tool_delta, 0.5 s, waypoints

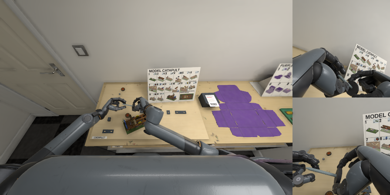R -79 580 323, -67 74 10, 19 4 98, 20, tips 16 21 123, 26 71 125, 6 45 64, -13 42 57. L -147 552 318, 93 34 15, 15 3 -99, 18, tips 17 -29 124, 25 -64 124, 6 -64 125, -13 -40 66. Base. Head 0 56. Camera 774, 0 83 56, 100 0 0

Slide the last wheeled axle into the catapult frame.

R434378496488482554485t502516497i499484496m500500500r500500500 L467487414460459523499t500500500i500500500m500500500r500499500 B500500500
